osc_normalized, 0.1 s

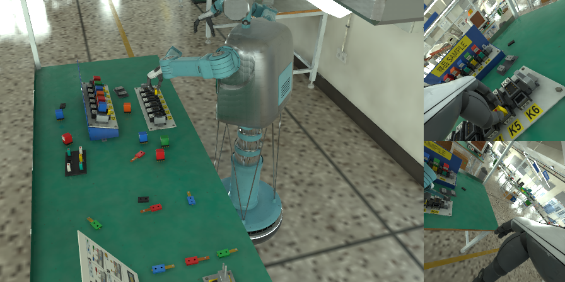R 441 -320 1076, 0 0 -100, 100 0 0, 96, tips 15 -11 123, 21 104 124, 4 105 125. L 559 15 849, -1 2 -100, -71 -71 -1, 8, tips 15 -35 124, 21 -57 125, 4 -58 125. Base. Camera -619 1693 1993, 36 -72 -59, -89 -46 3

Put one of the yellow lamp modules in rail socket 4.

[0.000, 0.000, 0.000, 0.000, 0.000, 0.000, -1.00, 0.000, 0.000, 0.000, 0.000, 0.000, 0.000, 0.000, 0.000, 0.000, 0.000, 0.001, -0.011, 0.000, 0.000, 0.000, 1.00, 0.000, 0.000, 0.000, 0.000, 0.000, 0.000, 0.000, 0.000, 0.000, 0.000, 0.000, 0.000]
